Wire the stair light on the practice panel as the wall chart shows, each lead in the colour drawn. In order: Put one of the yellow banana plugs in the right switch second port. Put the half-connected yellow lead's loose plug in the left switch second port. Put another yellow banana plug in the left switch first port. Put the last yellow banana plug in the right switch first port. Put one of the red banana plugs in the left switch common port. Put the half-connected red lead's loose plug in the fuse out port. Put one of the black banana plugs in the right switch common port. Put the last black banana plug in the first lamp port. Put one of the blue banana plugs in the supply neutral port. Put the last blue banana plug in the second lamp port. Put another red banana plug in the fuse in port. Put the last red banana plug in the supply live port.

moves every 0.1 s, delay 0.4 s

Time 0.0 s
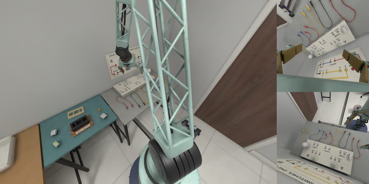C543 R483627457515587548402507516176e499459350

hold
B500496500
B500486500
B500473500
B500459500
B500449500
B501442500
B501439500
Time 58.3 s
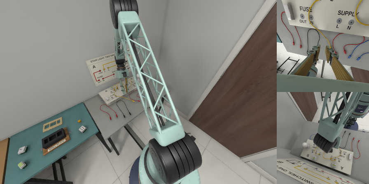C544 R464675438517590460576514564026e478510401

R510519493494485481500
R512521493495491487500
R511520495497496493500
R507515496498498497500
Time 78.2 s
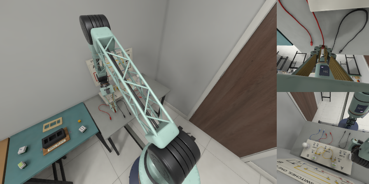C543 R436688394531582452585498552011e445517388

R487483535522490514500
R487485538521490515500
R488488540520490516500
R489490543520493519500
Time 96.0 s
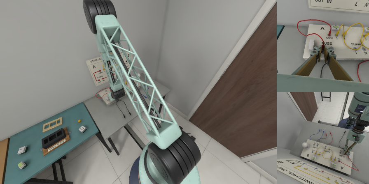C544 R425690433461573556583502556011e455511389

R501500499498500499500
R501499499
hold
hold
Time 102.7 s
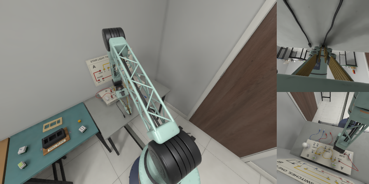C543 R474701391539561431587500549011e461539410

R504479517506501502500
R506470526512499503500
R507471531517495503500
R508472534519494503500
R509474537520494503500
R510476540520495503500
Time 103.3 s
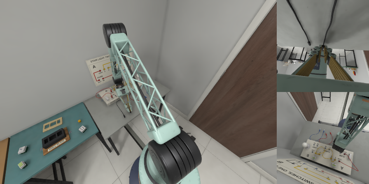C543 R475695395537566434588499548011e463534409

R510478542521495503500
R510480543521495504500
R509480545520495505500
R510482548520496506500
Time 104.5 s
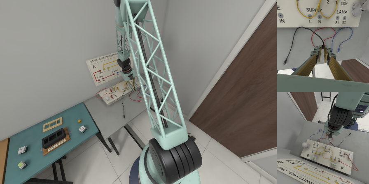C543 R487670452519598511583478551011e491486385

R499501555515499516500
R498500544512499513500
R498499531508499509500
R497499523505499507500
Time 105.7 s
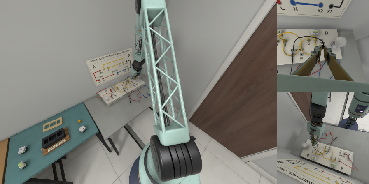C543 R485670495482586547587492548011e510494397

R492514505
R496509501
R498504500
R499502499499499500500
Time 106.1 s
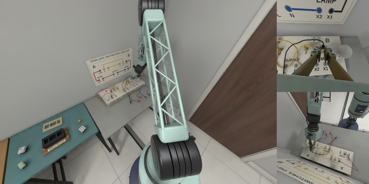C543 R479679507468580551585500552011e513507408

hold
hold
hold
R500501500
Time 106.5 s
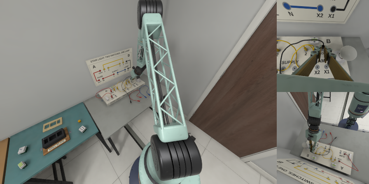C543 R477682508468579552585500552011e512511410

R500503501
R500505501501500501500
R500506501
R500506500
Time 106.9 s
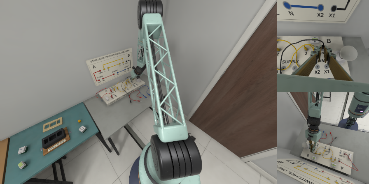C543 R477683508467579552585501553011e512511411

R500506500
R500506500
R500506499
R500507499
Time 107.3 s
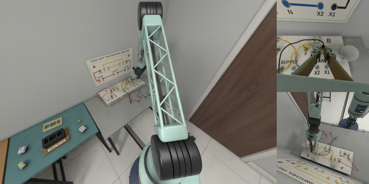C543 R477685508466578552585501553011e512512412

R500507499
R500508500
R499508500
R499507499
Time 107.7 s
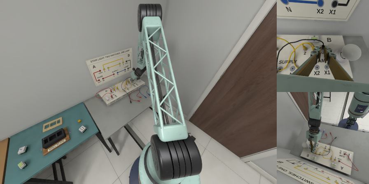C544 R477687508466578553585501553011e512514413

R499509499
R500511499
R500512499
R500512499
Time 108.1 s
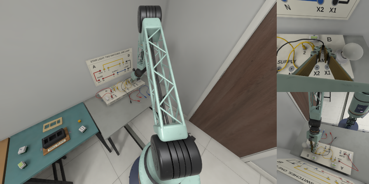C543 R477689509466578553585501553011e512516414

R499514498
R499516498
R499517498
R500501500499500500500
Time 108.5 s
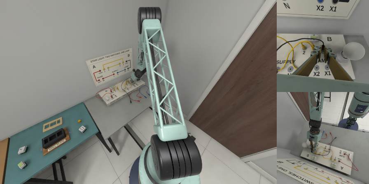C543 R477690509466577554585501553011e512517415

R500501499
hold
hold
R499501499499500500500
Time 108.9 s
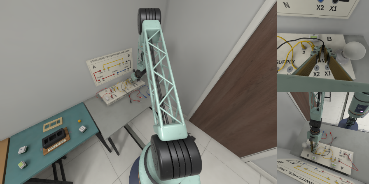C543 R477691509466577554585500553011e512518416

hold
R499501498498500499500
R500500498
hold
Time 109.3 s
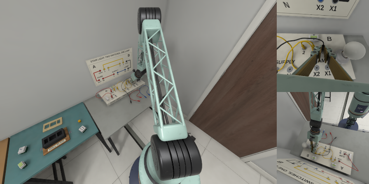C543 R478690509466577554585500553011e512518415

hold
R500500500501501500500
R500500500501501500500
hold
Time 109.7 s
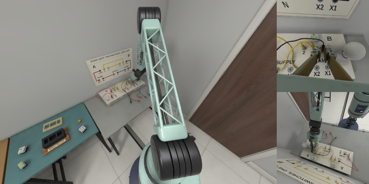C544 R478690509467579553585500552011e512517414

R500500500
hold
R500500500501501499500
hold
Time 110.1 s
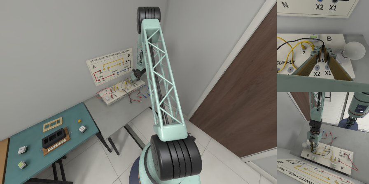C543 R478690509468578553586500552011e511517414

hold
R501500499
hold
hold
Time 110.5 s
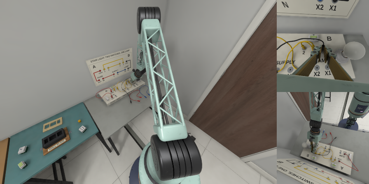C543 R478690509468578553586500551011e511517414

hold
R500500500500500500515
R500500500
hold
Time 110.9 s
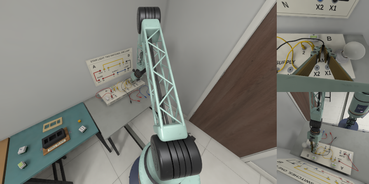C543 R478690509468578553586500552011e511517414

hold
hold
hold
R502496495499500499500
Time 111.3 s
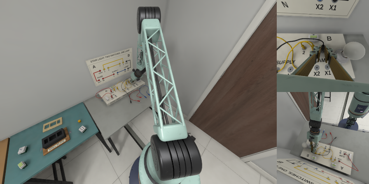C544 R478690509468578553586500552022e511517414

R505486485497500498500
R505478476495501494500
R503478471493502490500
R500483469490503486500
R501487471490503486500
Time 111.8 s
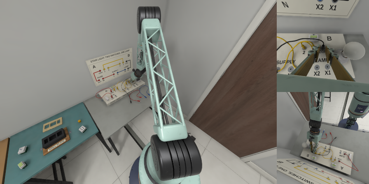C544 R478690508468579552586500552026e511516414

R500490481493502490500
R500497490496501494500
hold
hold
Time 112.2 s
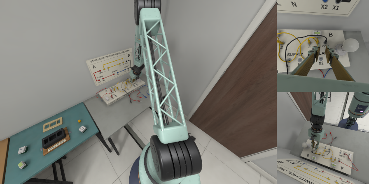C544 R479681496481587545586493550026e505502403

hold
hold
hold
hold
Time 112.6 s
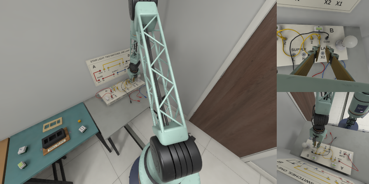C543 R479679492488590541586489549026e502500401

hold
R499500489498500495500
R497499479496500490500
R494497470494501484500
R494498463491503480500
R492500457487505478500
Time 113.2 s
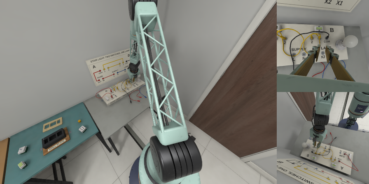C543 R479679492488591541586489549026e502500401

R491500456484508479500
R493501458481510482500
R493502460478512485500
R495503463476513489500
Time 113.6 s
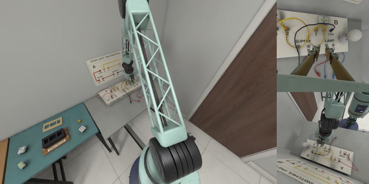C543 R478679479509594532584476549026e492497396

R495504467476513493500
R497505469476513497500
R498506472475514499500
R499507474474514502500
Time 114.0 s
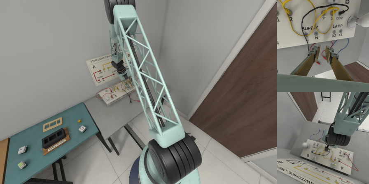C543 R475679462533594504584469545026e477502395

R499508475474513504500
R501509476475512506500
R501512477476512507500
R501514478480509506500
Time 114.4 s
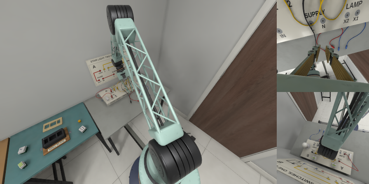C543 R474681450535588468590478538026e475515403

R500516478485506503500
R499515482491502501500
R500512489495501500500
R501507495
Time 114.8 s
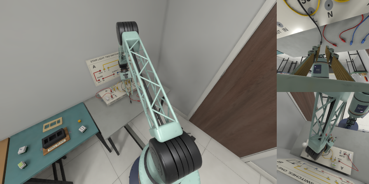C544 R474685440521575437596496527026e481532416

R501504498
hold
hold
hold
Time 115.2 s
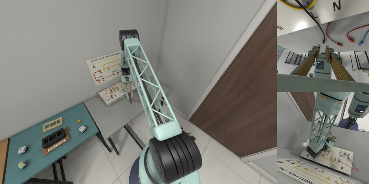C543 R474690434518567428597500524026e483543421

R501509495501500500500
R502518491502500500500
R503521490503500501500
R502517493
R501513496
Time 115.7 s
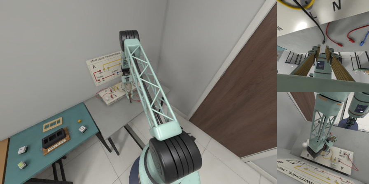C543 R474691434518567428597500524026e483544421

R500511499
R500506500
hold
R500503500501500500490
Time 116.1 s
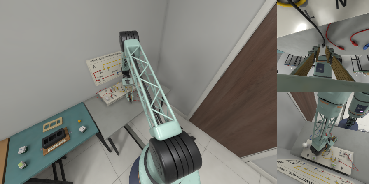C543 R475698430517569430597500524026e482545422

R500503500501500500490
R500503500501500500490
R500503500500500500490
R500503500500500501492
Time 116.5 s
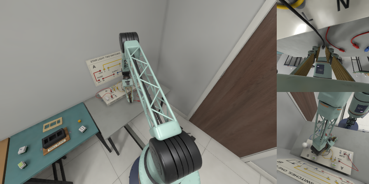C543 R475700430517569430597500524026e482547422

R500503500500500500492
R500502499501500500488
hold
hold
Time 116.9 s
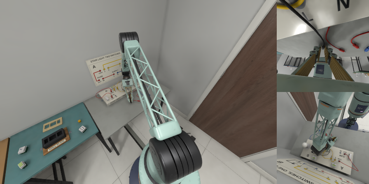C543 R475700430517570430597500524016e482547422

hold
R502491504504500502500
R504480508508501503500
R508470513513502504500
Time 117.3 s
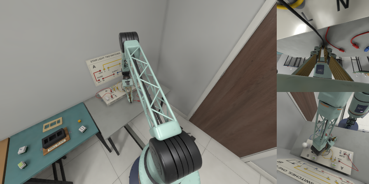C543 R475701430518570431597500524011e482546422

R510469518516503505500
R512470520517503505500
R513473522518503505500
R513476523519503504500
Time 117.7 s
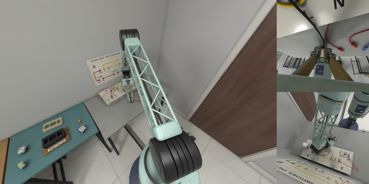C544 R476697431516573434597501524011e484540420

R512478524519503504500
R512480524519502504500
R512481525519502504500
R512483526519502503500
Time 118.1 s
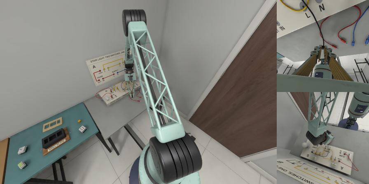C543 R481685439508588452598502520011e493517411

R511485526519502503500
R511487528519502503500
R511488529519502503500
R509490530519502502500
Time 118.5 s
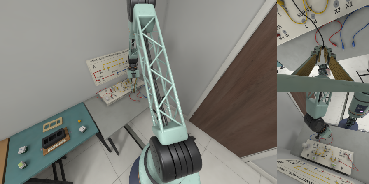C543 R486677449500597477598504517011e501500400

R508493530520502502500
R507496531520502501500
R506498532520502501500
R504501529517501501500
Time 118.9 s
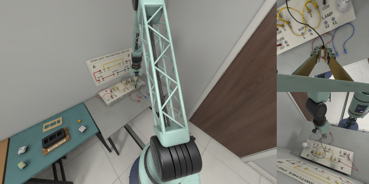C543 R491671461495600503599504515011e507490393

R503503523514501501500
R502504520512501501500
R501509523513500501500
R499516530516500501500
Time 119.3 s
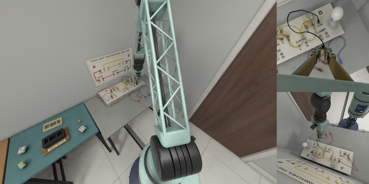C543 R494669473494595529599503513011e509487390

R497523531515500501500
R496526524510500500500
R496522514
R496517507
